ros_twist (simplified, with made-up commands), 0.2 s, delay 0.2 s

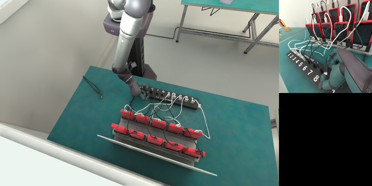R 446 287 47, -25 73 -64, 95 33 0, 29, tips 16 17 107, 16 77 107, 6 44 74, -10 40 66, -21 39 60. Base. Camera 796 372 754, -42 -18 -89, -28 96 -6

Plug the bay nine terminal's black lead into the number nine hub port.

twist: {linear: {x: -0.002, y: -0.001, z: -0.002}, angular: {x: 0.00, y: 0.00, z: 0.00}}
gripper: {position: 0.029}
thumb: {thumb_x: 0.000, thumb_y: 0.000, thumb_z: 0.000}
index: {index_x: 0.000, index_y: 0.000, index_z: 0.000}
middle: {middle_x: 0.000, middle_y: 0.000, middle_z: 0.000}
ring: {ring_x: 0.000, ring_y: 0.000, ring_z: 0.000}
little: {little_x: 0.000, little_y: 0.000, little_z: 0.000}
cmd_vel: {linear: {x: 0.000, y: 0.000}, angular: {z: 0.00}}
